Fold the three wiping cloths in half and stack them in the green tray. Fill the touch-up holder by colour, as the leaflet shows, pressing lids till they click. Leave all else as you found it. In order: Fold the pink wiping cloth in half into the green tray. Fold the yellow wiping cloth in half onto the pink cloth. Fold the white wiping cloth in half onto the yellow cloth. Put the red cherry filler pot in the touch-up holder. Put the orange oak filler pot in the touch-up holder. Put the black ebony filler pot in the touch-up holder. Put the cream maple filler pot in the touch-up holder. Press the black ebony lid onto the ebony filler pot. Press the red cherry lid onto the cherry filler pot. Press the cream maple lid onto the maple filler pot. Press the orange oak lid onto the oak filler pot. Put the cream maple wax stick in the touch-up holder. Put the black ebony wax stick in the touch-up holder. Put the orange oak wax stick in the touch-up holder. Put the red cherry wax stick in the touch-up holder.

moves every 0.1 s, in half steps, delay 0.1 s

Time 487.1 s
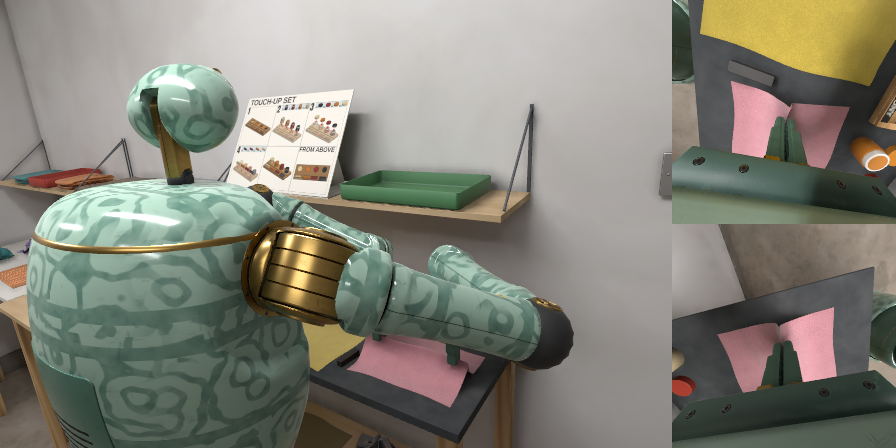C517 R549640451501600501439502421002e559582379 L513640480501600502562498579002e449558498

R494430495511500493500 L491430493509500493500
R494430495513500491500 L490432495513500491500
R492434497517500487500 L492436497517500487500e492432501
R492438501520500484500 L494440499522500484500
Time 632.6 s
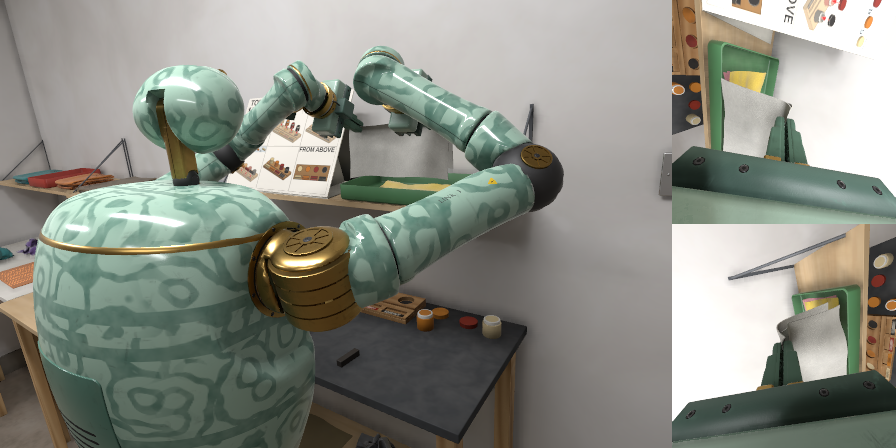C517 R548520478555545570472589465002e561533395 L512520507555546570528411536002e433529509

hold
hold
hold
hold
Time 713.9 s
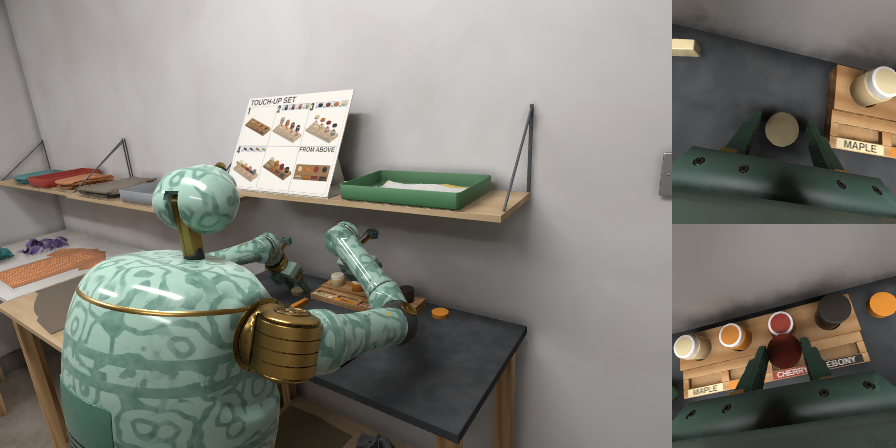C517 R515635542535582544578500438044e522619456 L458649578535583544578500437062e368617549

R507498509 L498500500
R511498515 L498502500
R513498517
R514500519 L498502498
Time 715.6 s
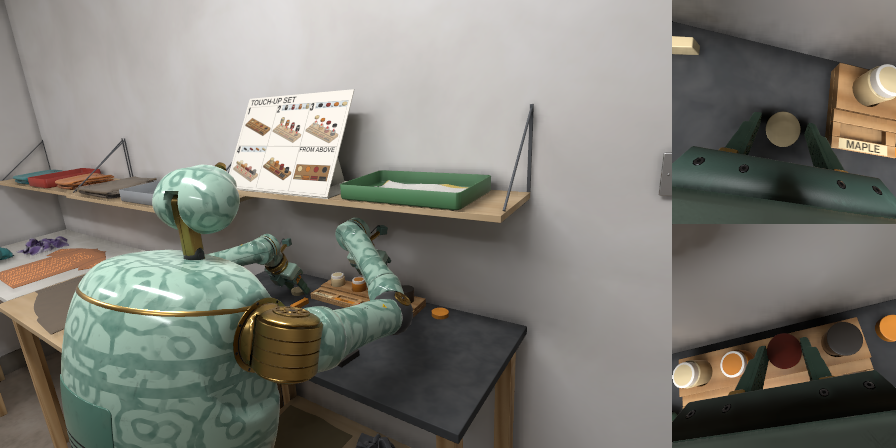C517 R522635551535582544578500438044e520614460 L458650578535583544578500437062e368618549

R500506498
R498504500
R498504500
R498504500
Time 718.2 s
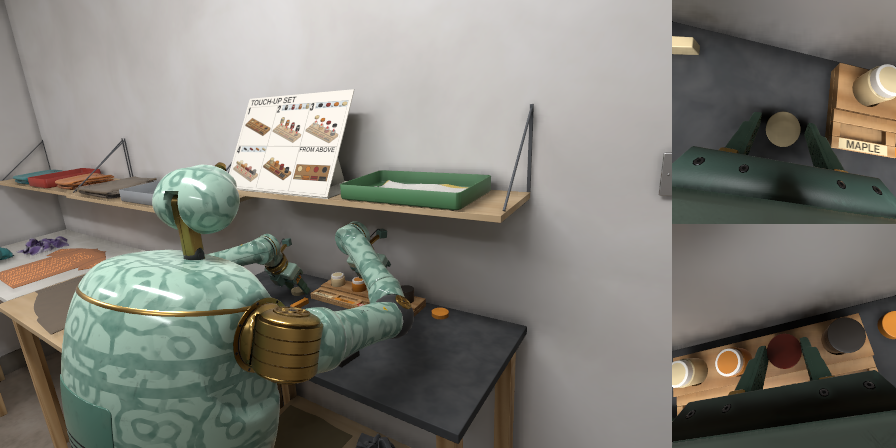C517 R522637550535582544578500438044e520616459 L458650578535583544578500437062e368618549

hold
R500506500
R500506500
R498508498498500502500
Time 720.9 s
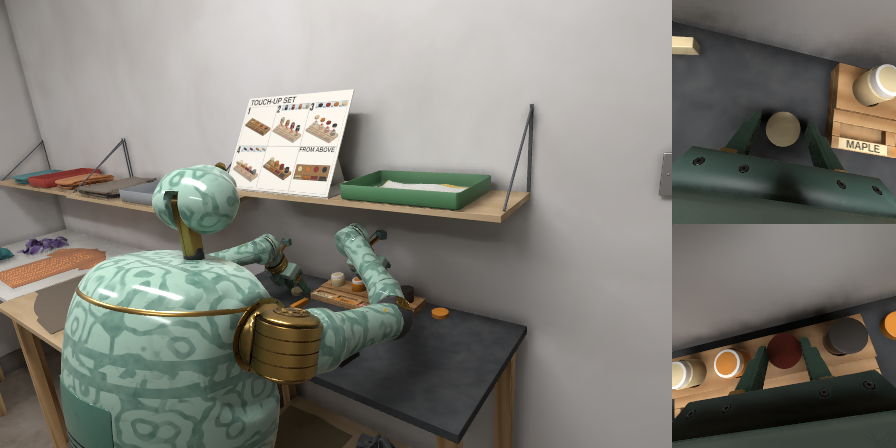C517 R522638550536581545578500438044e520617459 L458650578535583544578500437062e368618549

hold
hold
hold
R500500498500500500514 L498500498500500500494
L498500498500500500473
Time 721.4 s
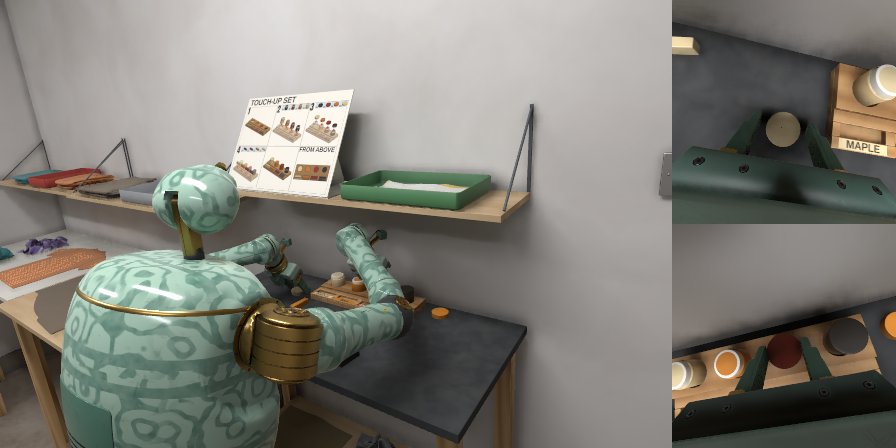C517 R522638550536582545578500438044e520617459 L458650578535583544578500437062e368618549

hold
L500500500
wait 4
R498498500
hold
hold
hold
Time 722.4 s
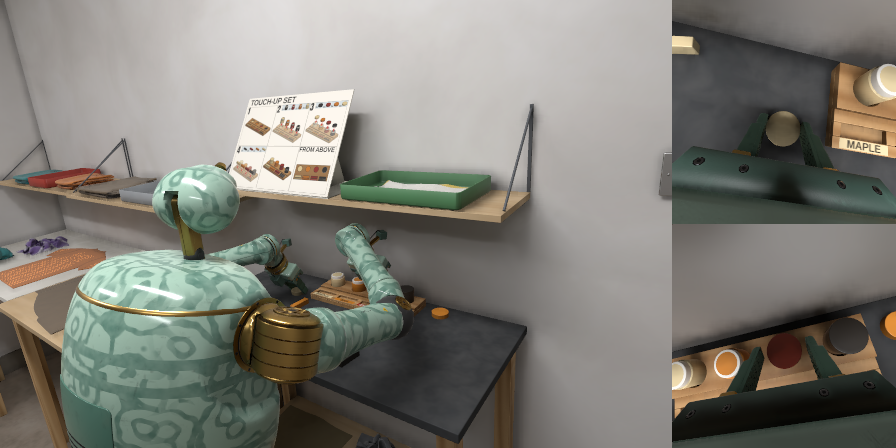C517 R522638550536582545578500438058e520617459 L458650578535583544578500437045e368618549

R495498492498500502500 L500492498
R491496483496500504500 L500484498
R489488467 L502474496
R490484451 L505468494
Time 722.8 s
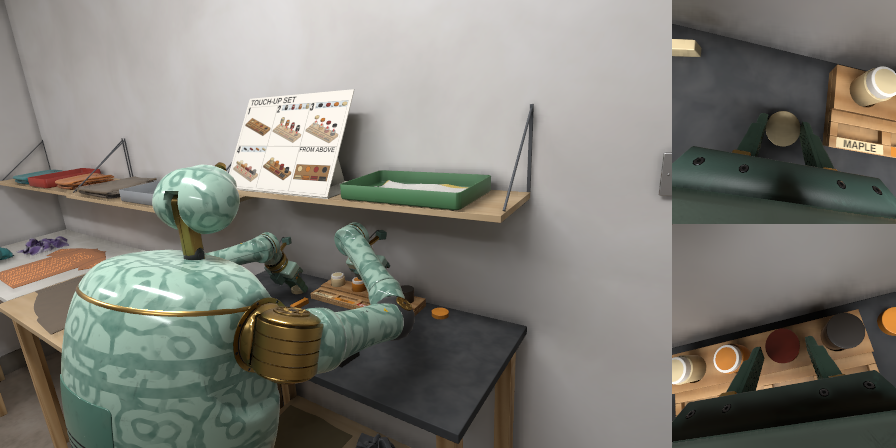C517 R520638548535583544578500438058e520617458 L458648578535583544578500437045e368617549

R501486442 L511466491500498500500
R515494441 L515470489
R527498442 L517476489
R535500445 L517478487
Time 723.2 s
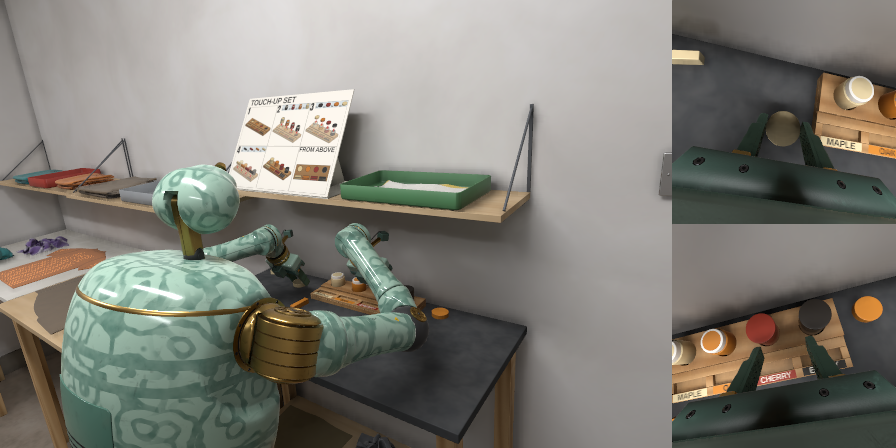C517 R522636536535583544578500438058e526620451 L461642576535583544578500438045e371615550

R541500449 L519482486
R546502454 L521484486
R550504458 L523486484
R554504463 L523488486
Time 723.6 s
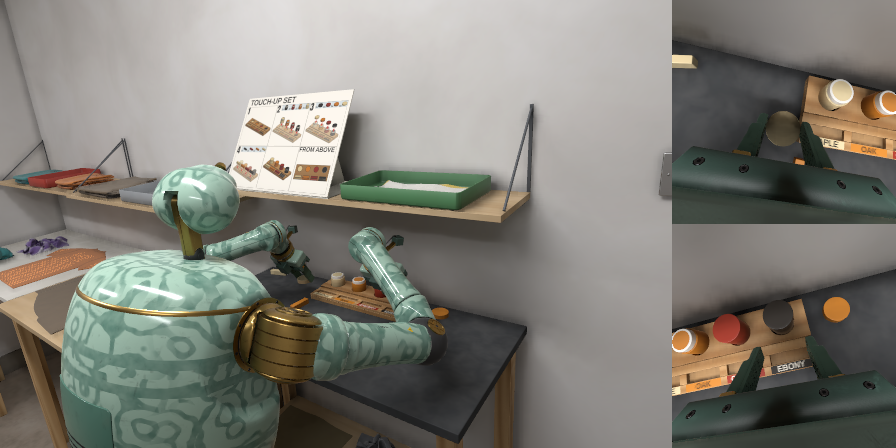C517 R531636526534583544578500438058e533621441 L465638573535583544578500438045e376613551

R555506465 L523490486
R557510469 L525490484
R557514473 L532490483
R558518477 L538492481502500500500
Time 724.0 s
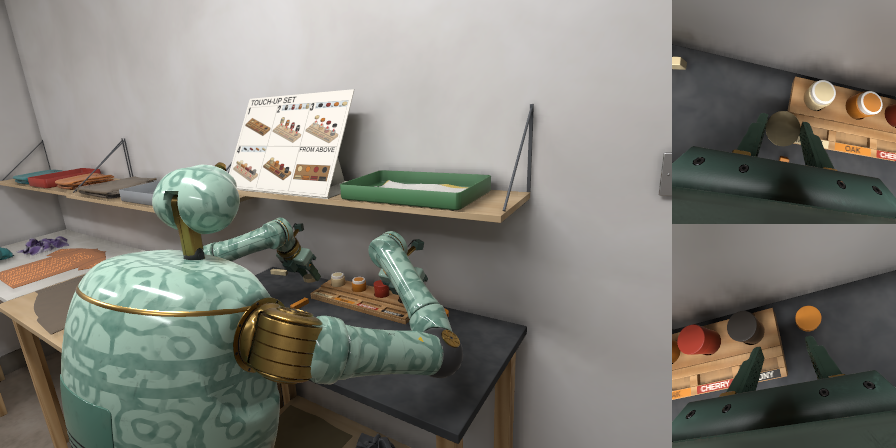C517 R543638520534583543578500438058e538622432 L470636570535583544579500438045e381612551

R555524489 L540494481
R552528503 L542492482
R543538516 L539494487
R532544521 L533498493
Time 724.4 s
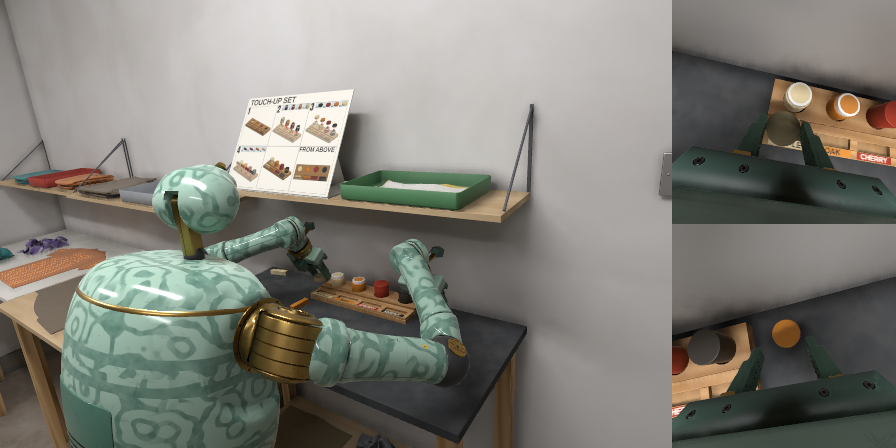C517 R554644519534584543578500438058e540624427 L479635567535583544579500438045e390611551

R521538518 L522500498
R509524511 L512498501
R501512506
hold
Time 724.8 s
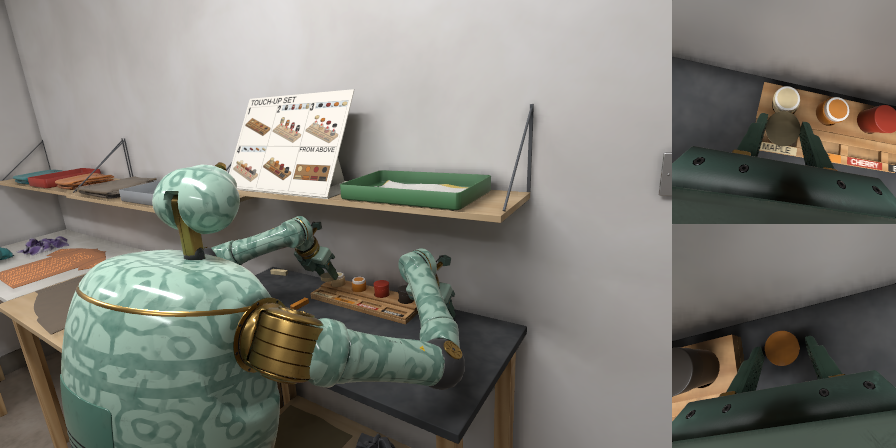C517 R558650522534583543578500438058e538626429 L484635567535583545579500438045e396611550

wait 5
L500500502
hold
hold
hold
R500500502 L504500504
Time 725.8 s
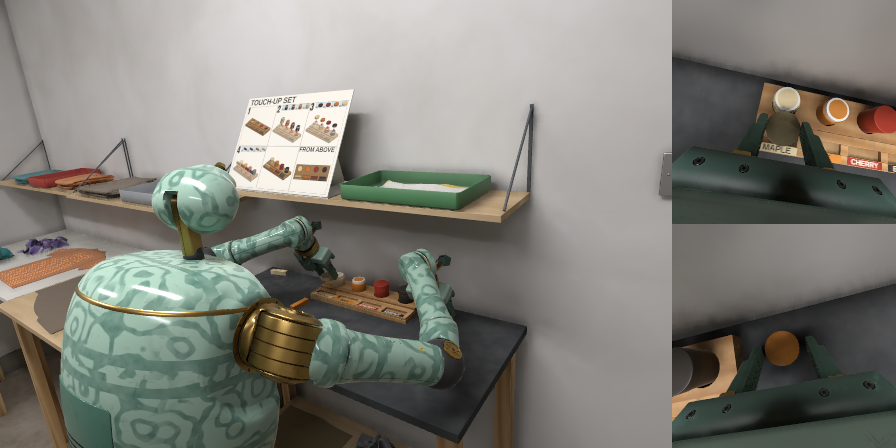C517 R558650522534583543578500438058e538626429 L483635567535582545579500438045e396611550

R500498502 L507500509
R500496504 L513498515
R500496504 L514496519
L516498522
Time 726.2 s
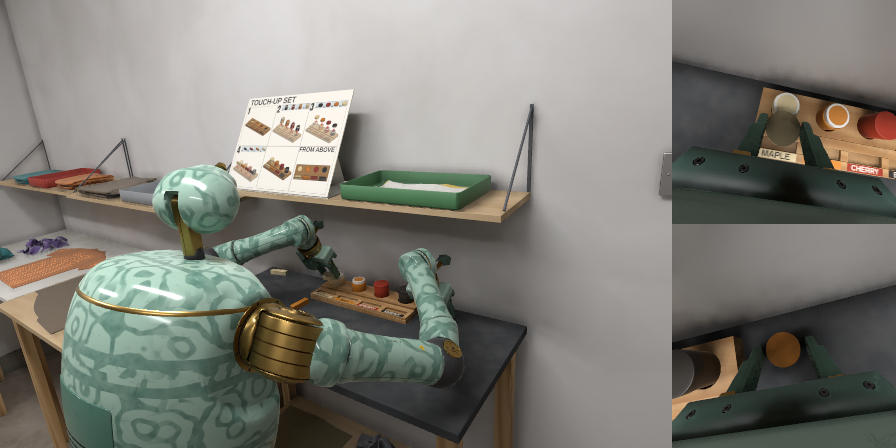C517 R558650523534583543578500438058e538626429 L485635569535583544579500438045e397611549

R500500500 L516498522
L516498522
L516498520
L513500515
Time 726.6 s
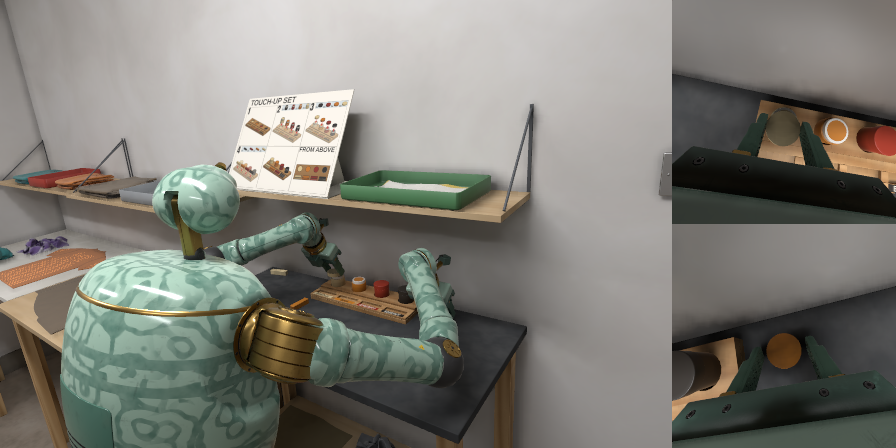C517 R559650523534583543578500438058e538626429 L489635574535583544579500438045e400610549

L507500509
L504498504
hold
hold
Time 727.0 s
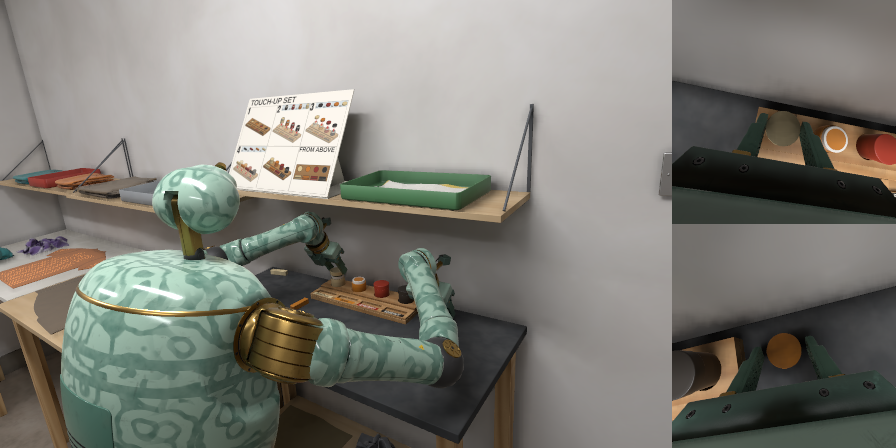C517 R558650523534583543578500438058e538626429 L491635576535583544579500438045e402610548

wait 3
L498500498
L498500496
L498502496
L500504498
L500506500
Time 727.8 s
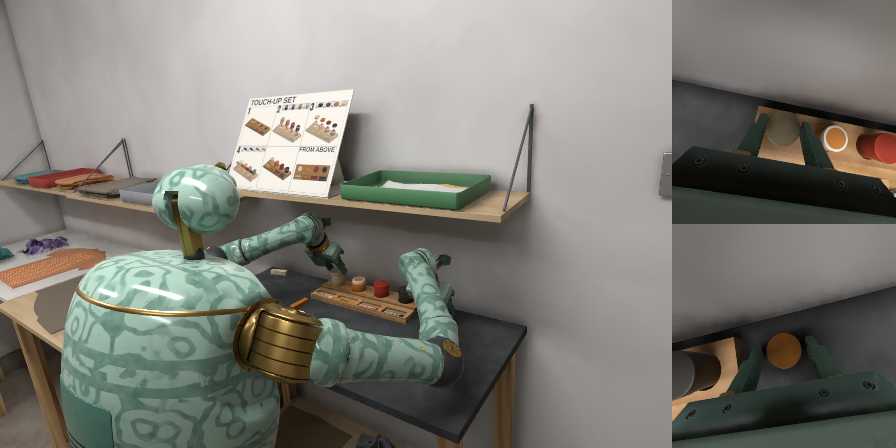C517 R559650523534583543578500438058e538626429 L491636576535582545579500438045e402610548

hold
L498504498
L498504498
L500504498
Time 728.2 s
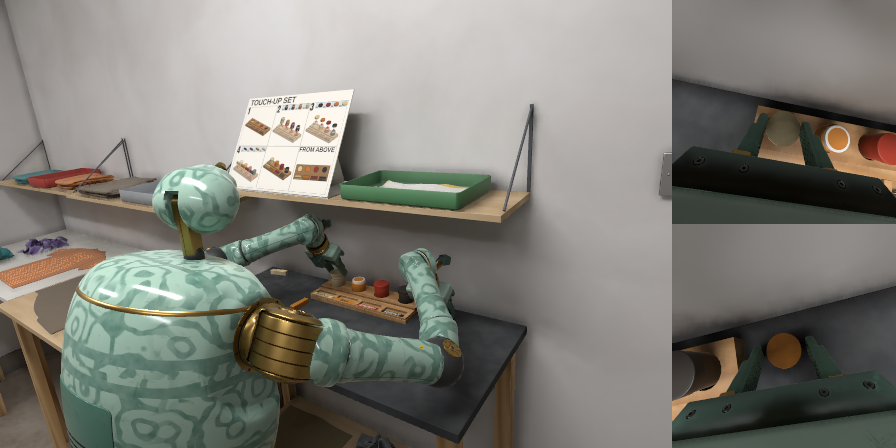C517 R559650523534583543578500438058e538626429 L491637576535583544579500438045e402610548

L500504500
hold
L498504500
hold
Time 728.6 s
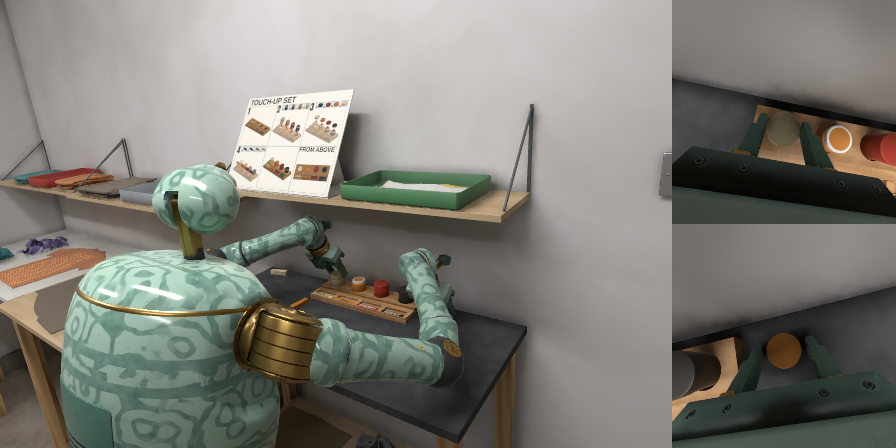C517 R559650523534583543578500438058e538626429 L491638576535583544579500438045e402611548

L498504498
L498508500
hold
L500498500
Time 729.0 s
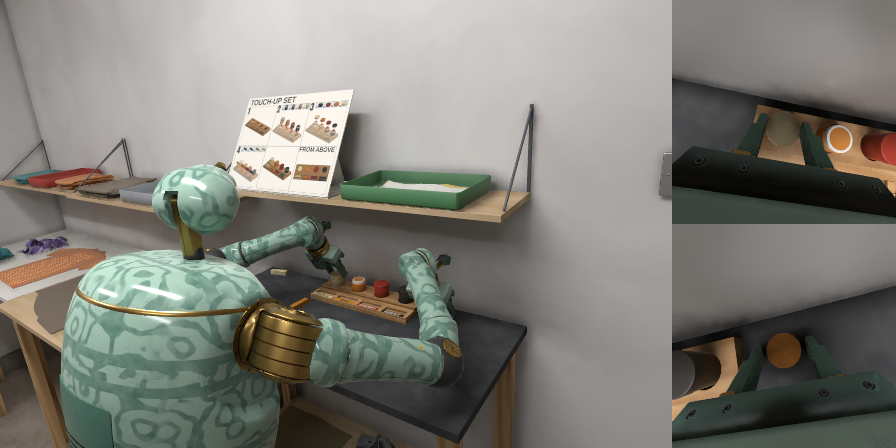C517 R558650523534583543578500438058e538626429 L491638576535582545579500438045e402611548

hold
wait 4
L498502500
L498506500
L500512500
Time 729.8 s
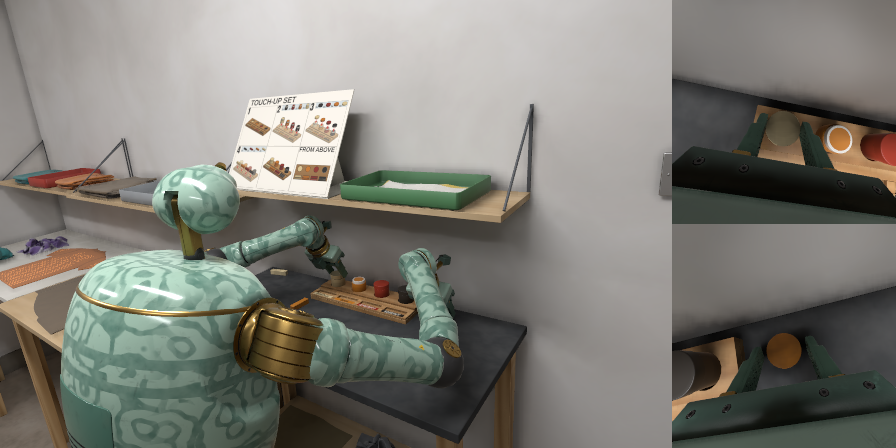C517 R559650523534583543578500438058e538626429 L491638576535582545579500438045e402611548

L500516500
L500518500
L500518502
L500520502
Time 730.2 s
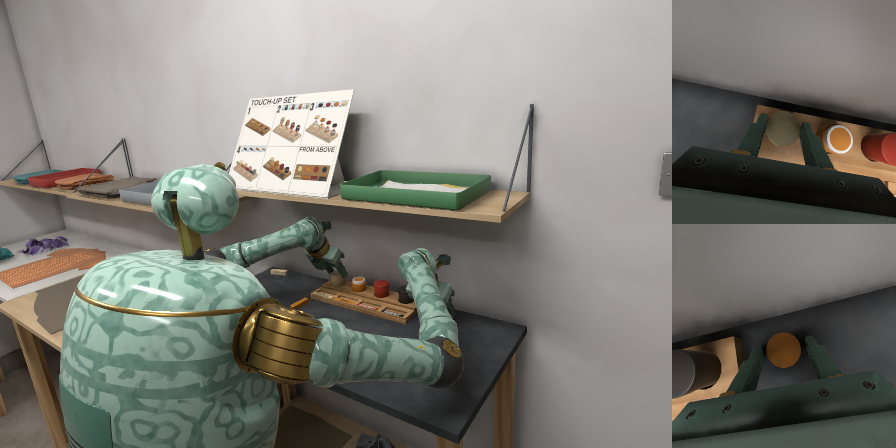C517 R558650523534583543578500438058e538626429 L491638576535582545579500438045e402612548

L500522502
hold
hold
L500502502500500500500
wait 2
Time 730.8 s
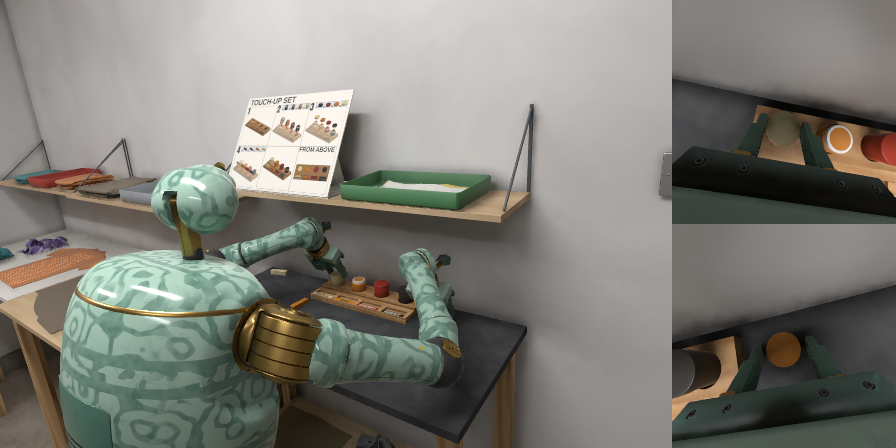C517 R558650523534583543578500438058e538626429 L491638576536581546579500438045e401612548

hold
hold
L500500500
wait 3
R500498500500500500476 L500500500500500500514
hold
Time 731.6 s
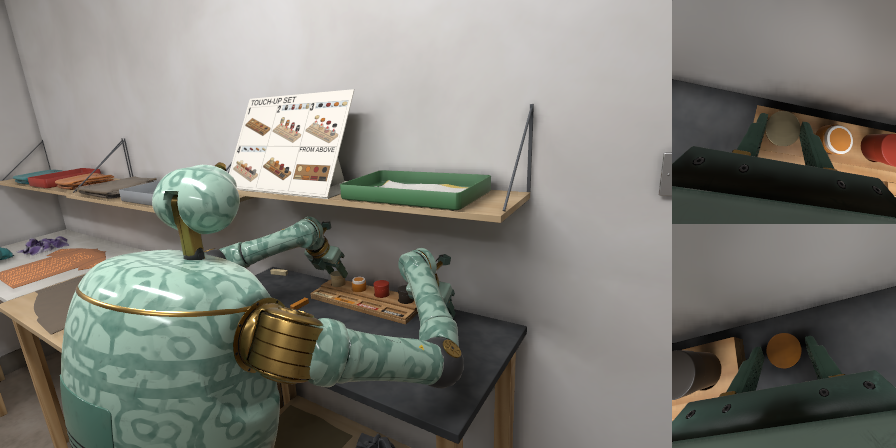C517 R558650523534583543578500438058e538626429 L491638576536582545579500438045e401612548

hold
hold
L498498498
hold
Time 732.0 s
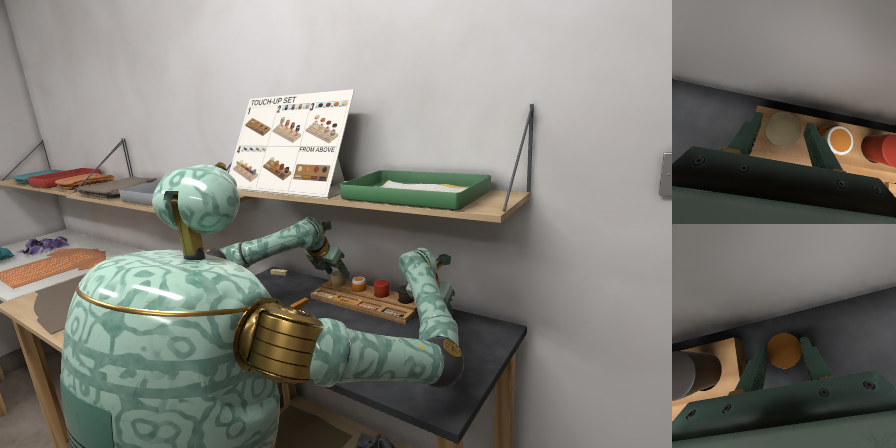C517 R559650523534583543578500438044e538626429 L491638576536582545579500438059e401612548

hold
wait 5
L498498498498500502500
hold
L500498498
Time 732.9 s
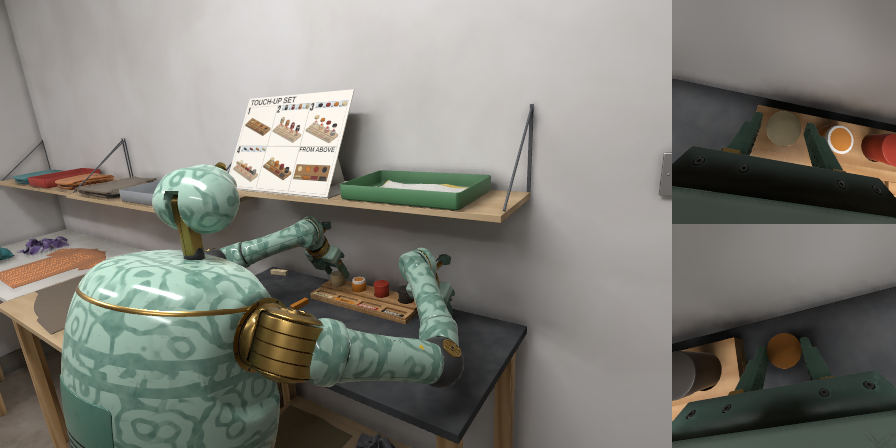C517 R559650523534583543578500438044e538626429 L491638576535582545579500438059e401612548

hold
hold
R498492498 L493498491
R498482498 L485496487500502500500
R495468493 L463492491
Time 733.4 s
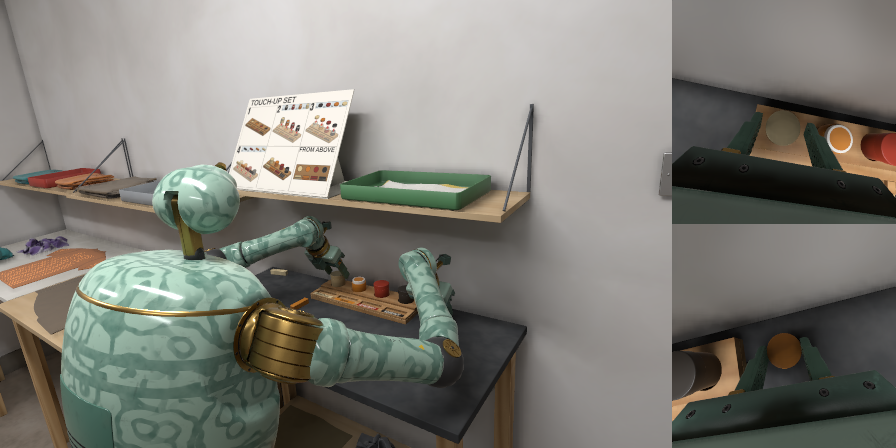C517 R559650523534583543578500438044e538625429 L490638575535582545579500438059e401611548

R489460491 L444490499498500500503
R481462486 L434494516498498500500
R476470482 L433502534500494502506
R469478483 L432510544500492504500
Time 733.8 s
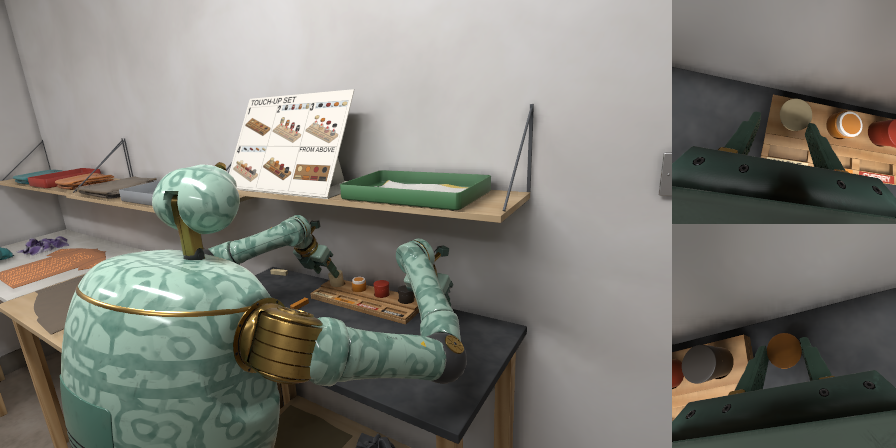C517 R556643521534583544578500438044e539623429 L481636575536582544578499437063e392611550

R465480485 L438506543500492502503
R461482487 L438502541500492500500
R461484492 L438504541500492500504
R455486504500498500500 L438506545500492500500
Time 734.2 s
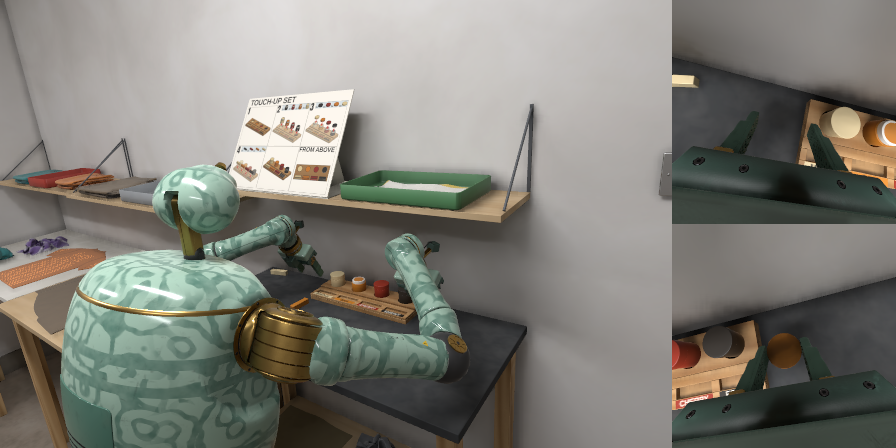C517 R549638518534583544578500438044e540622428 L467638584533582546581500442069e380612551

R451488512500496500500 L442506547500492500503
R446490517500496500500 L445506549500492500500
R442490523500496502500 L447508552500492500504
R437492529500496500500 L449508552500492500500
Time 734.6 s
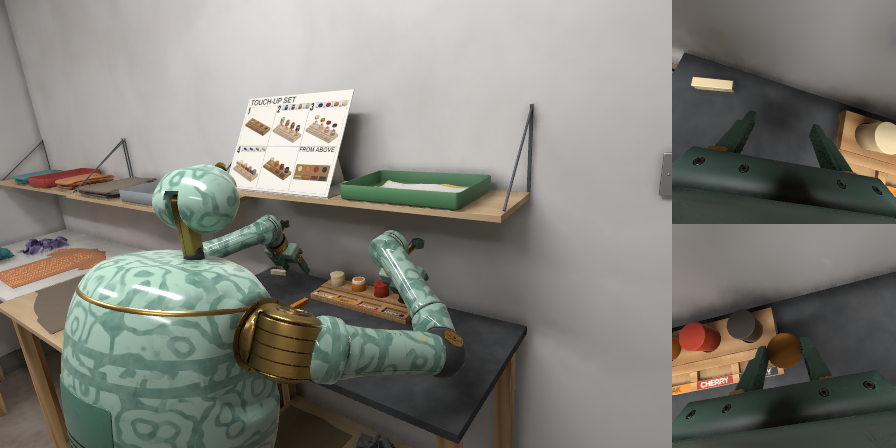C517 R539636519534583544579500439044e539621431 L455639594530583548585500447076e370612551

R435492534500494500500 L453508550500492500500
R436494539500494500500 L458508544500492500500
R438496541500494502500 L462508541502492500500
R440496543500494500500e465500551 L469506535502494500500
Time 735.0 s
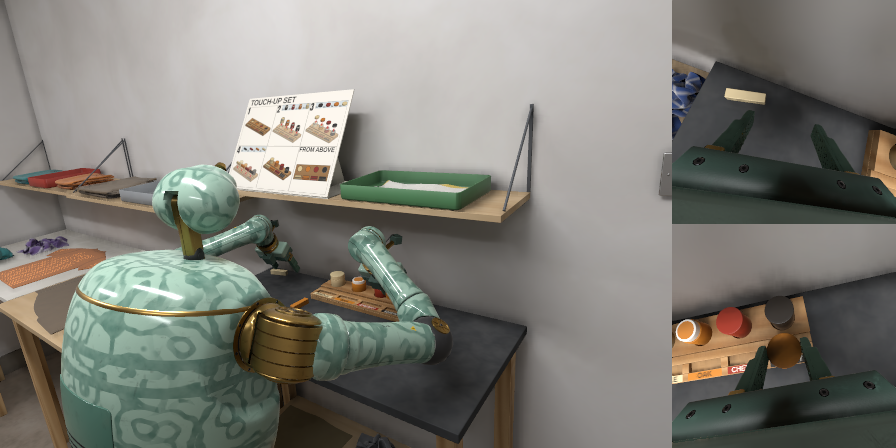C517 R526635526532583545582500442044e534620441 L445641604528583549588499452080e365612551

R442496543500494500500 L475506532500496500500
R442498545 L477506532500496500500
R442496547502496500500 L479508530500494500500
R443496549502494500500 L483510529500494500500
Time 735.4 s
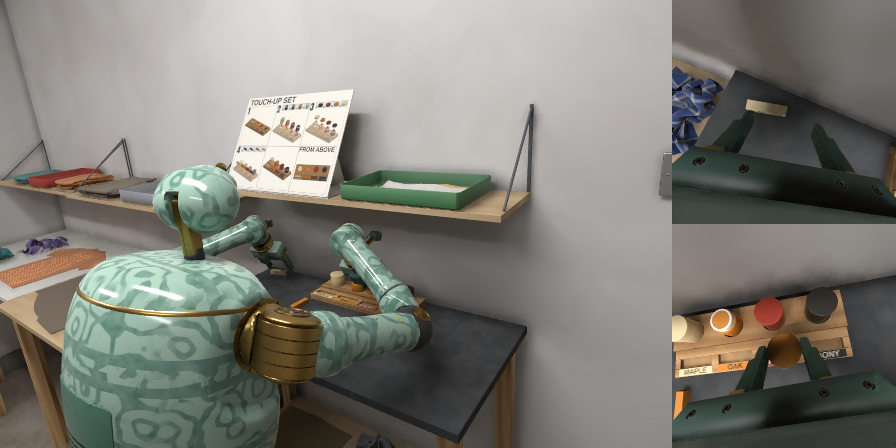C517 R514634536530584546584500445044e527619451 L439643612526583550589500455080e363612550

R447498550 L488512527
R451500554 L492518525502498500500
R457498556 L496522524
R470500546500498500500 L498518518
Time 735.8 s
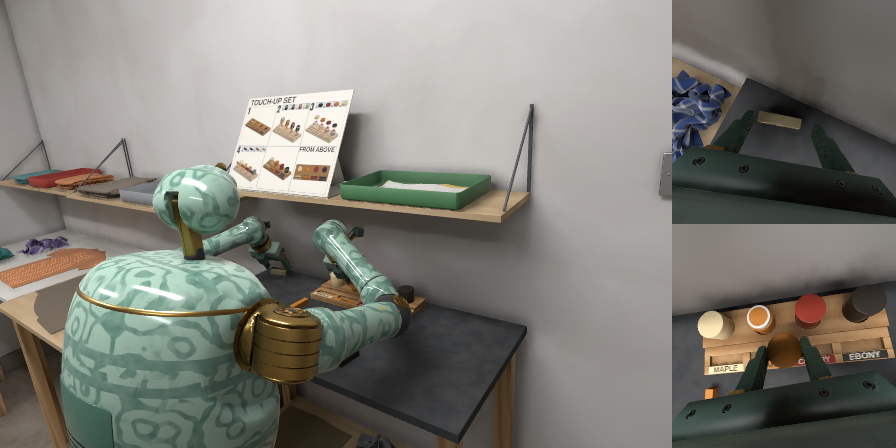C517 R503634547529584547585500447044e517616461 L436646618524583551591500458080e364612550

R483498531 L501512512
R493498513
L500500500
hold
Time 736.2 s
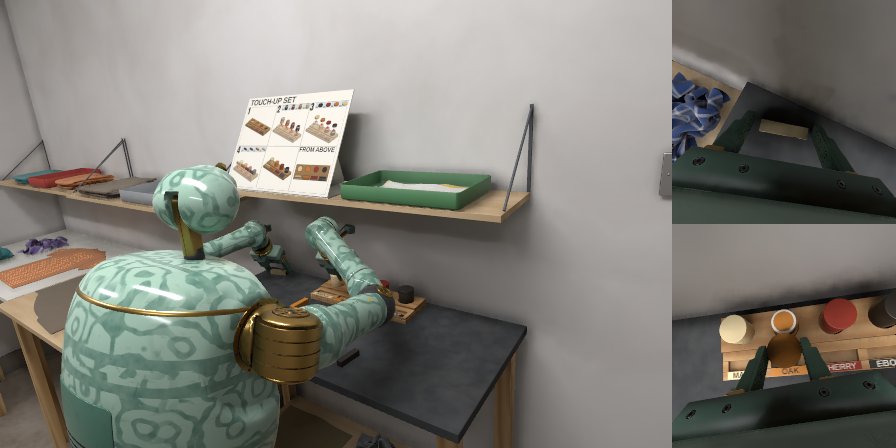C517 R498634554529584547585500448044e511613466 L437649621524583551591500458080e366614550

hold
R504498504 L500496498500500500496
R507498509 L502492496
R513498515
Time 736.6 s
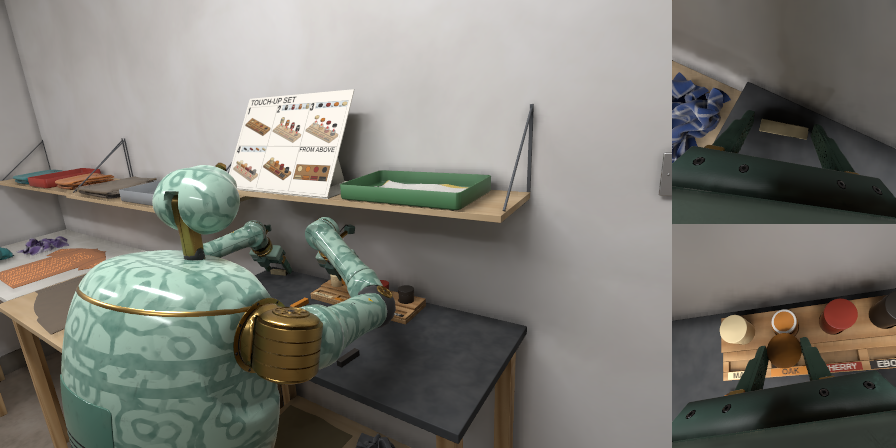C517 R498634554529584547585500448044e511613466 L436649621524582551591500458076e366614550

R515500517
R516500520
R514500519
R516500520
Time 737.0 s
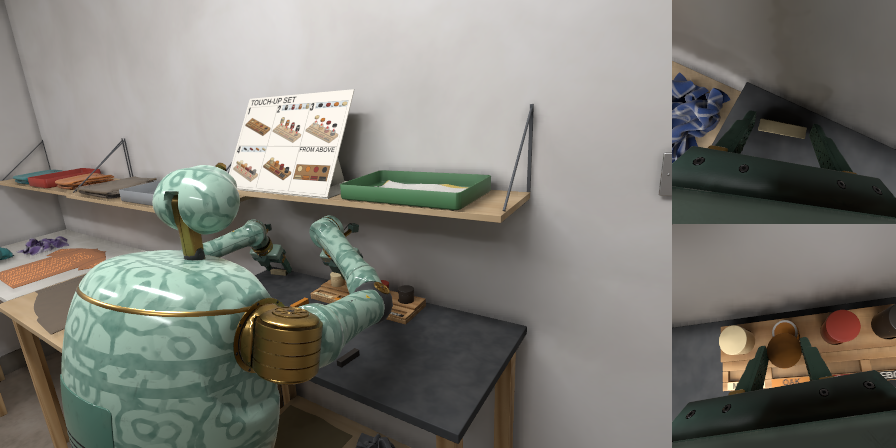C517 R501634558529584547585500448044e510611468 L437648621524582551591500458076e366613550

R515502517
R511502513
R507500509
R504498504
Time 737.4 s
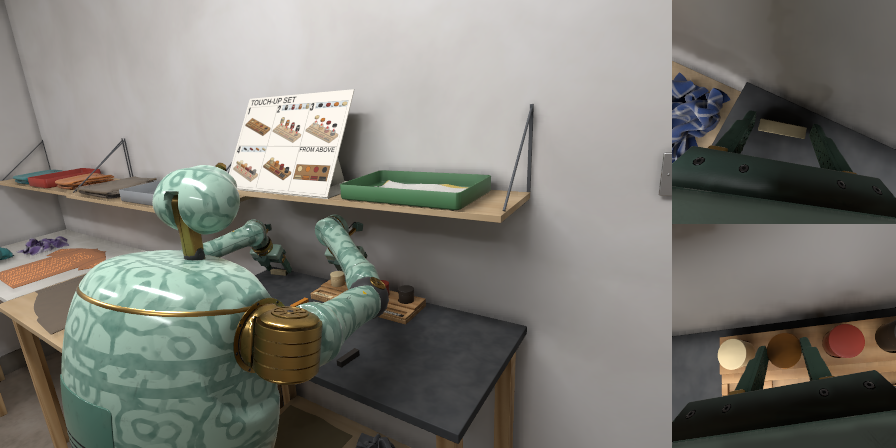C517 R505635562529584547585500448044e508609469 L437648621524582551591500458076e366613550

hold
hold
hold
R500502498
R500504498
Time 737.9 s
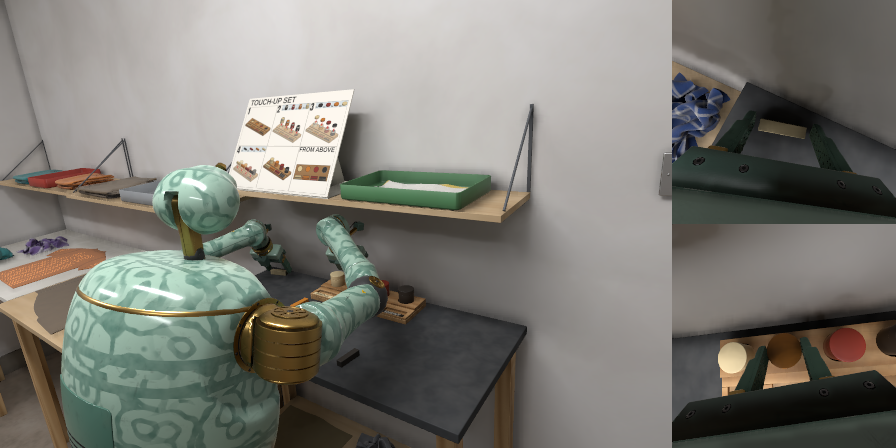C517 R505635563529583547585500448044e508609469 L437648621524582551591500458076e366613550

hold
R500500498
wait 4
R500500498
R500502498
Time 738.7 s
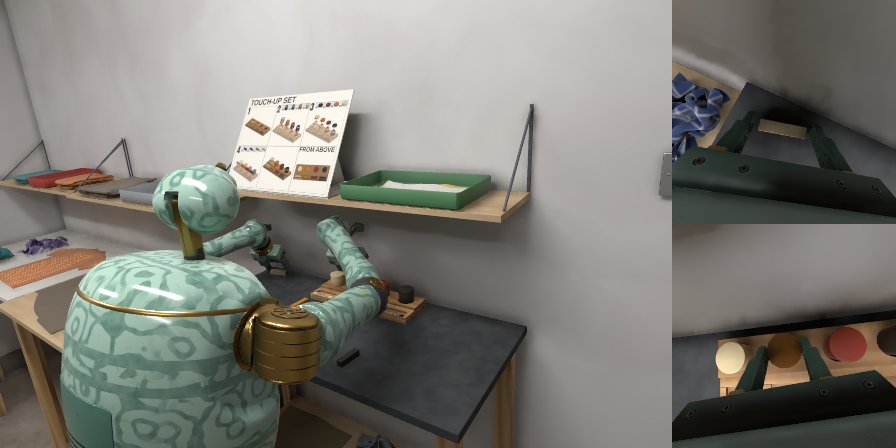C517 R505636563529583547585500448044e508609469 L437648621524582551591500458076e366613550

R500504498
R500504498
R500504498
R498504498
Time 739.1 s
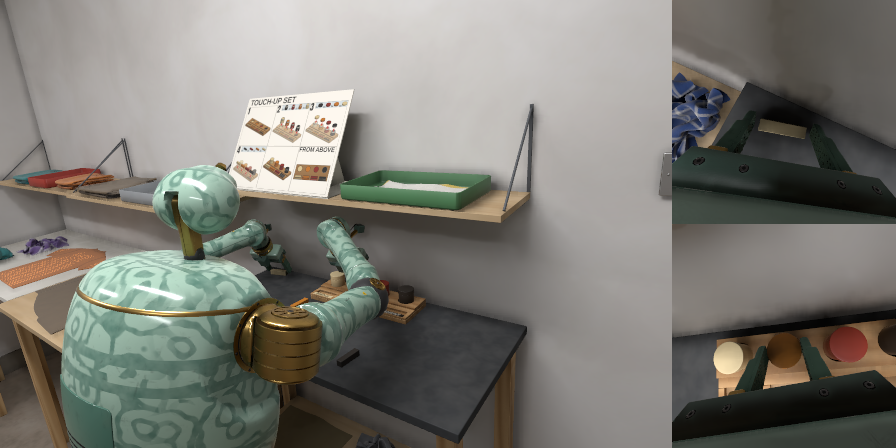C517 R505637563529583547585500448044e508610469 L437648621524582551591500458076e366613550

R498504500
R500502500
R500502498
R500504498
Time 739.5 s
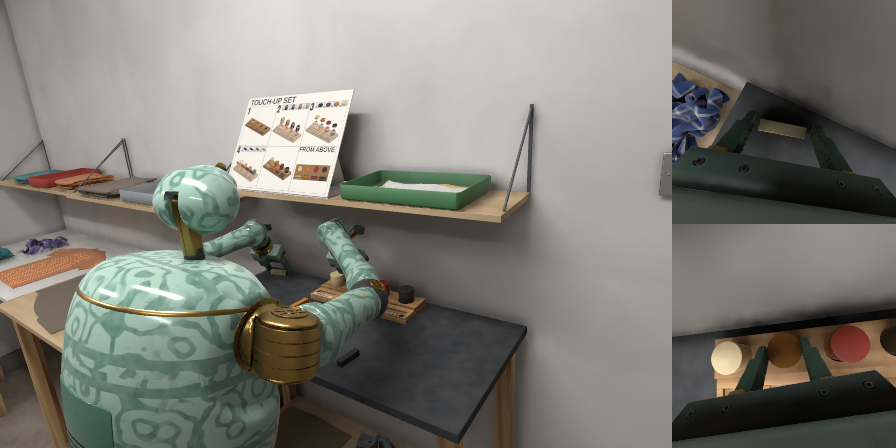C517 R505638563529583547585500448044e508610469 L437648621524582551591500458076e366613550

R500506498
R500508500
R500500500500500500500
hold
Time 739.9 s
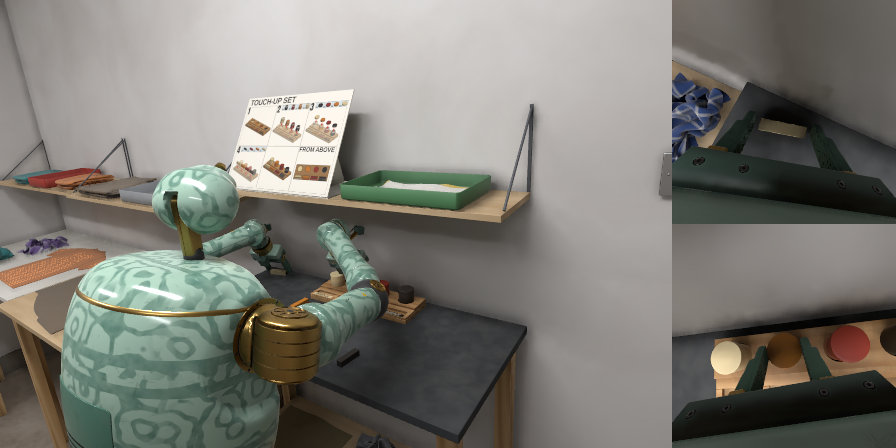C517 R505638563529583547585500448044e508611469 L437648621524582551591500458076e366613550

hold
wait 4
R500504500
R500510500500500502500
R500514500
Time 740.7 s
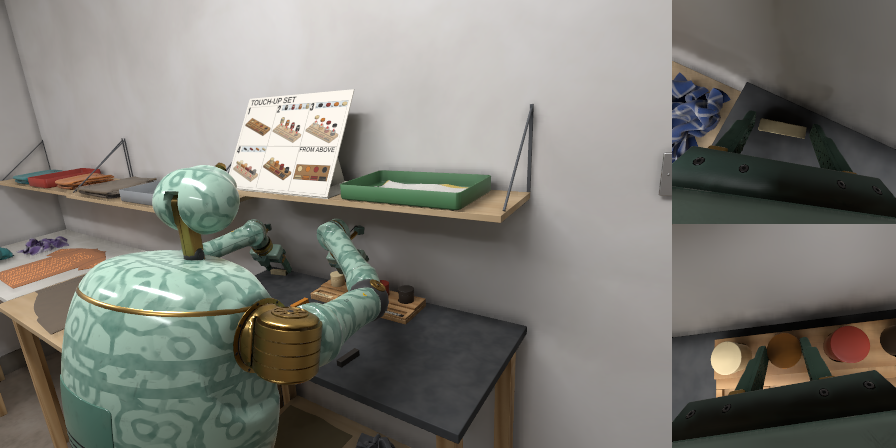C517 R505638563529583548585500448044e508610469 L437648621524582551591500458076e366613550

R500516500
R500516500
R500518500
hold
R502520500
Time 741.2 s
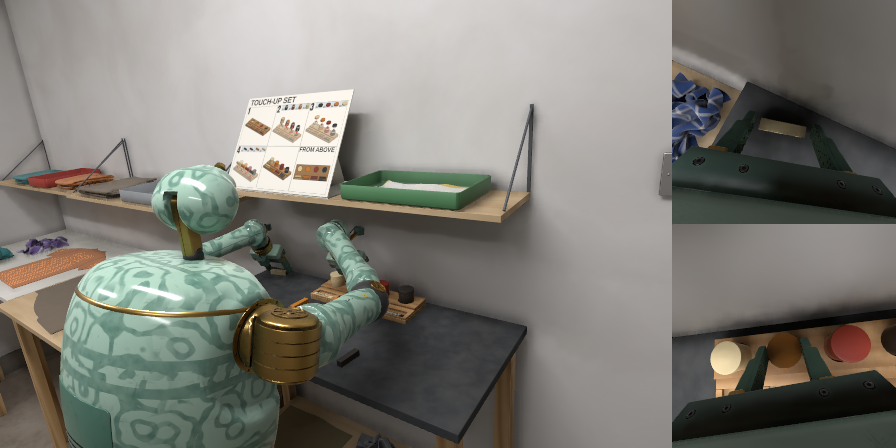C517 R505638563529582548585500448044e508611468 L437648620524582551591500458076e366613550

hold
hold
R502502502500500500500
hold
hold
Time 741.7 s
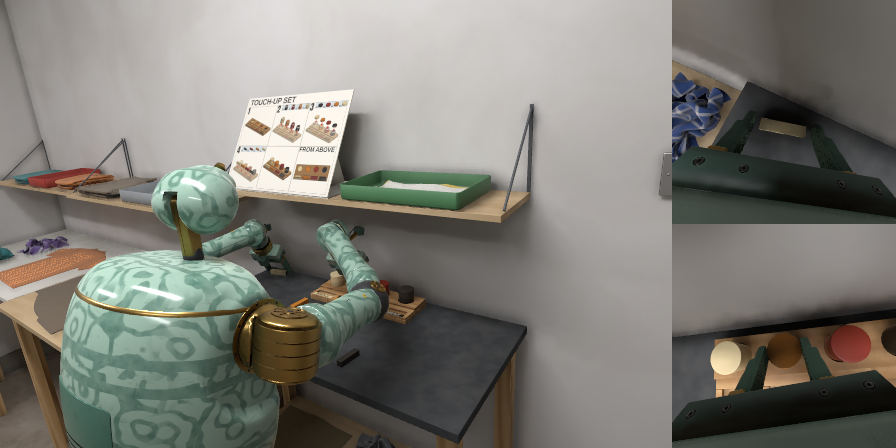C517 R505638563529582548585500448044e508611468 L437648620524582551591500458076e366614550

hold
hold
R500500500
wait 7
R500498500500500500514 L500498500500500500477
